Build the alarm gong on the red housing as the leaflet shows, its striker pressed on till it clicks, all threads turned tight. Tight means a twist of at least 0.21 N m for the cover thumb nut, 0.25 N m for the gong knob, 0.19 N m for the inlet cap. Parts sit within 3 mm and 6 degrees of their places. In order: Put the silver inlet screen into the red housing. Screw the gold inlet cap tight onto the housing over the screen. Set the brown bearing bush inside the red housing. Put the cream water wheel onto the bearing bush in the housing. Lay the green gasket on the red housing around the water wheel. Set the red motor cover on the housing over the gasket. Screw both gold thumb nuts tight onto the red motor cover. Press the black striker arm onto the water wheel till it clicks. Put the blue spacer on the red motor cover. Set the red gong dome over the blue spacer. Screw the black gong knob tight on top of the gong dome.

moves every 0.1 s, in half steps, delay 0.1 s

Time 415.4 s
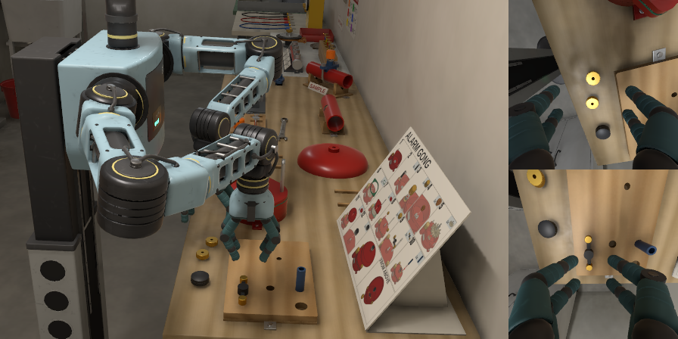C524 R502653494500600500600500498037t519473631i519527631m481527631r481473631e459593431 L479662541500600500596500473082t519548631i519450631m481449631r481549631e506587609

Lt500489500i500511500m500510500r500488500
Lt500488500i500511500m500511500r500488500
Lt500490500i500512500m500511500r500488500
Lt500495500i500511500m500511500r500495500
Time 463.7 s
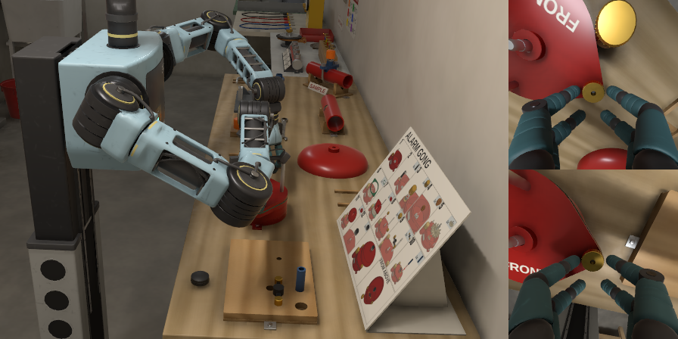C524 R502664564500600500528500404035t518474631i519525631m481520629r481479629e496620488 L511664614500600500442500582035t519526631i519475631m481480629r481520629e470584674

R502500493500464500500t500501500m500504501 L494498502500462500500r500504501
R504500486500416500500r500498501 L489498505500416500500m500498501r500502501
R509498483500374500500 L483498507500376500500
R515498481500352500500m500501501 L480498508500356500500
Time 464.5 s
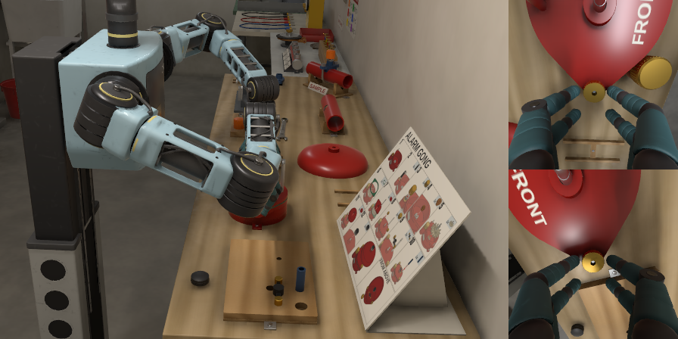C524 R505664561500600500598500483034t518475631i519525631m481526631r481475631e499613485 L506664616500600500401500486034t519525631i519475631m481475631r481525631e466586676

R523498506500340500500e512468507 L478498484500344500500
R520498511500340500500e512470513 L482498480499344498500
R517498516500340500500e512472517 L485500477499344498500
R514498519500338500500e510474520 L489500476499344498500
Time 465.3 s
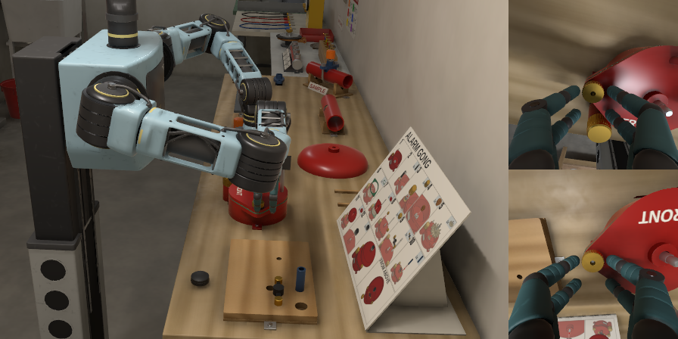C524 R511664565500600500496500600034t518475631i519525631m481525631r481475631e502604489 L503664610500600500529500404034t519525631i519475631m481475631r481525631e469587675

R485498521500340500500 L513500481500344500500e524498484
R480498518500340500500 L518498484499344498500
R477498513502340499500 L520498490499344498500
R475498508502340499500e503484511 L523498493499344498500
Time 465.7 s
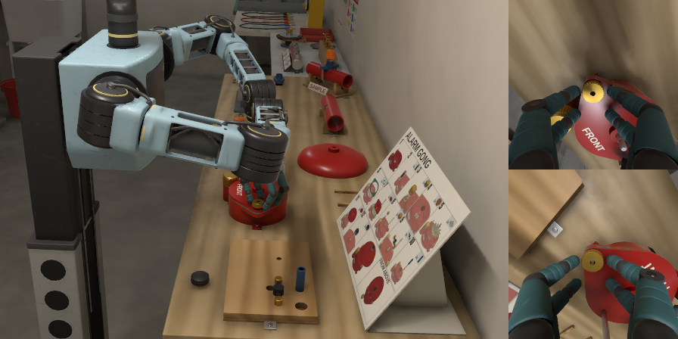C524 R509664569500600500420500560034t518475631i519525631m481525631r481475631e503602493 L505664607500600500592500460034t519525631i519475631m481475631r481525631e473587673

R473498502500340500500e504480505 L522498497500344500500
R472500496500340500500e503482503 L521498502500344500500
R474500491500340500500e503482495 L519498509500344500500
R475500487500340500500 L517500514500344500500
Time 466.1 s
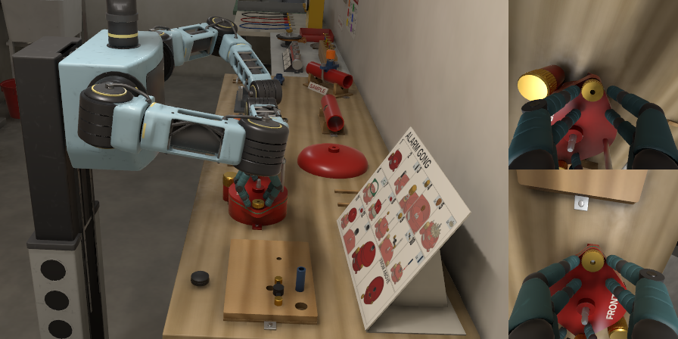C524 R505664570500600500403500476034t518475631i519525631m481525631r481475631e504599494 L509664607500600500590500543034t519525631i519475631m481475631r481525631e475588672

R480498481500338500500 L512500517500346500500
R483498478500340500500 L508498520500346500500e488502508
R488498481500374500500 L505498515499380498500
R492500488500424500500 L503498510499426498500
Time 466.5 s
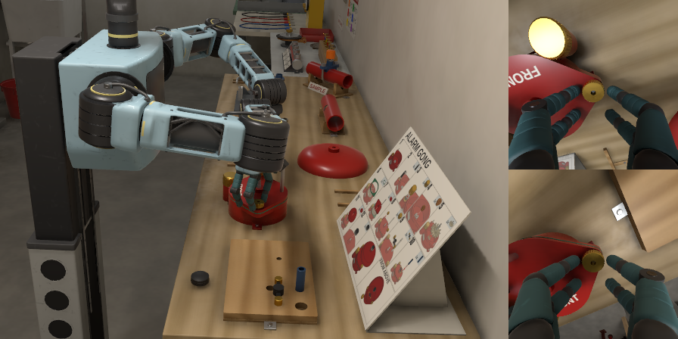C524 R502664567500600500457500410034t518475631i519525631m481525631r481475631e504596492 L511664610499600500526500596034t519525631i519475631m481475631r481525631e473589673

R496500493500466500500
hold
hold
hold
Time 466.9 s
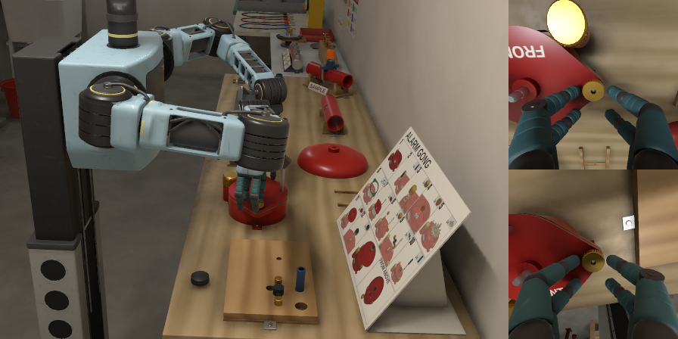C524 R502664566500600500479500402034t518475631i519525631m481525631r481475631e504596491 L512664611500600500504500600034t519525631i519475631m481475631r481525631e472589673

Rt500505500i500495500m500495500r500505500 Lt500496500i500505500m500504500r500496500
hold
Rt500505500i500495500m500495500r500505500 Lt500496500i500505500m500504500r500496500
Rt500505500i500495500m500495500r500505500 Lt500496500i500505500m500504500r500496500
Rt500502500i500495500m500495500r500505500 Lt500496500i500502500m500504500r500496500
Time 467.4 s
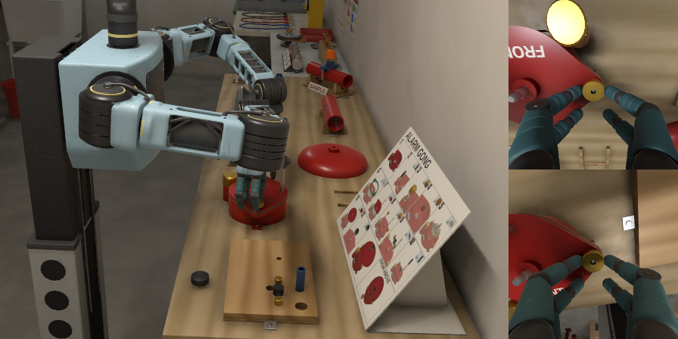C524 R502664566500600500479500402025t518479631i519521631m481521631r481479631e504596491 L512664611500600500505500600026t519522631i519479631m481478631r481521631e472589673

Rt500499500i500499500m500495500r500505500 Lt500498500i500500499m500504500r500496500
Ri500500499m500495500r500505500 Lt500501500m500504500r500496500
Rm500495500r500505500 Lm500504501r500496501
Rm500495500r500505500 Lm500504500r500496500
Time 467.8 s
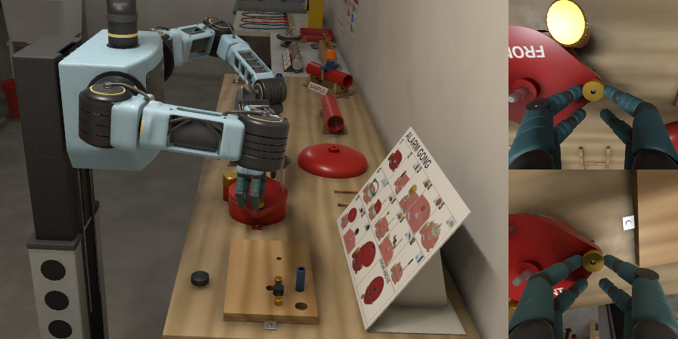C524 R502664566500600500479500402025t518479631i519520632m481515631r481485631e504596491 L512664611500600500505500600025t519520631i519479631m481482631r481517631e472589673

Rm500495500r500505500 Li500499500m500504500r500495500
R498498499m500495500r500505500 Lm500505500r500495500
Rm500495500r500505500 Lm500505500r500495500
Rm500495500r500505500 Lm500505500r500495500
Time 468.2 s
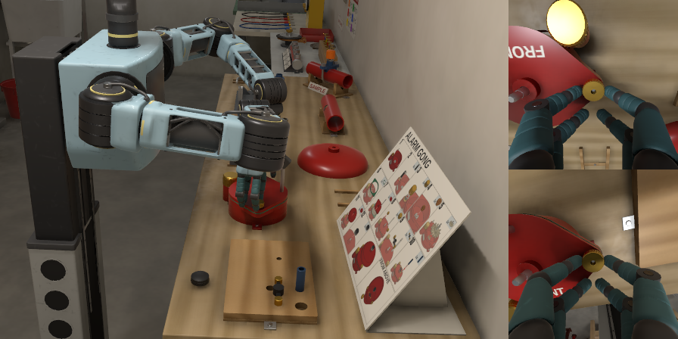C524 R502664566500600500479500402026t518479631i519521631m481509631r481491631e504596491 L512664611500600500505500600026t519521631i519478631m481487631r481512631e472589673

Rt500510497i500486496m500487494r500512494 Lm500505500r500495500
Rt500523490i500466483m500469479r500530479 Lm500505500r500495500
Rt500533480i500453465m500458459r500542460 Lt500499500i500501500m500505499r500496499
Rt500534479i500453462m500458457r500542458 Lt500483494i500524491m500522487r500477487
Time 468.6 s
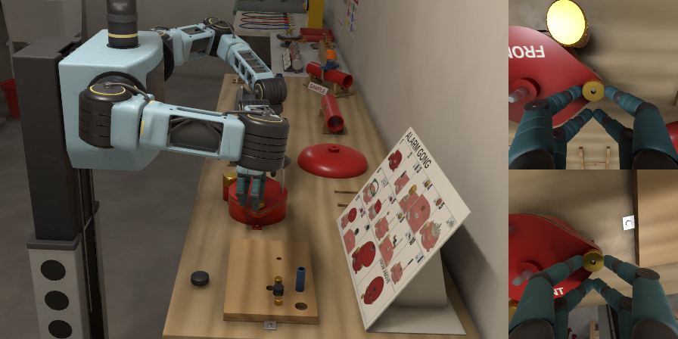C524 R502664566500600500479500402020t518482630i519518631m481505631r481495630e504596491 L512664611500600500505500600027t519521631i519478631m481492631r481507631e472589673

Ri500452462m500457457r500542458 Lt500495500i500504501m500503500r500498500
Lt500494498i500509497m500511495r500489495
Ri500452461 L497498497t500481491i500530485m500529480r500470480
Lt500468481i500545467m500543460r500457459
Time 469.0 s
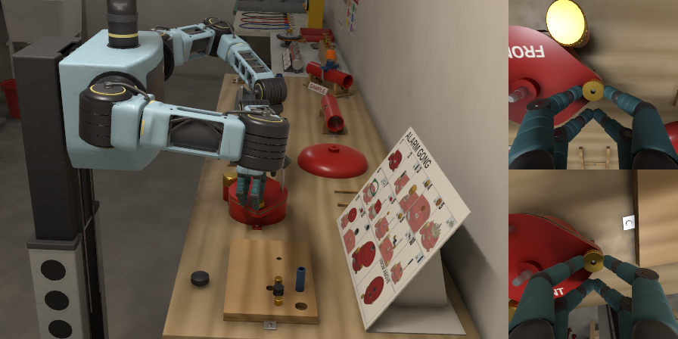C524 R502664566500600500479500402019t518483629i519518631m481504630r481496630e504596491 L512664611500600500505500600023t519519631i519480631m481494631r481506631e472589673

Lt500467479i500547463m500544455r500456454
R498498501502514499500 L496498495500512500500t500467479i500547463m500544455r500456454
R502496506502560499500 L494498487502552499500t500468480
R506494513502606499500 L492498481502596499500r500456455
